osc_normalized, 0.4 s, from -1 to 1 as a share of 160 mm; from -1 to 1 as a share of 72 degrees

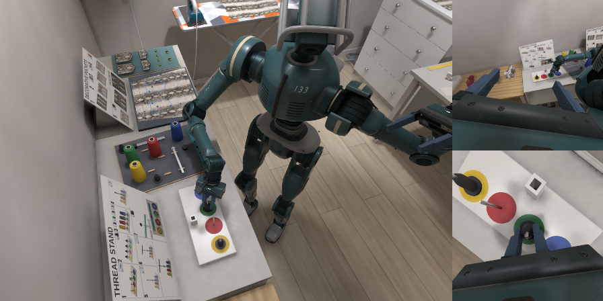R 464 -63 48, 34 10 -94, 32 -95 1, 23. L 172 386 550, 78 -54 -33, -63 -68 -38, 110. Base. Camera 830 314 1080, -48 -38 -79, -63 77 1

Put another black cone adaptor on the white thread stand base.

[0.002, -0.002, -0.027, 0.000, 0.000, 0.000, 1.00, 0.000, 0.000, 0.000, 0.000, 0.000, 0.000, -1.00, 0.000, 0.000, 0.000]
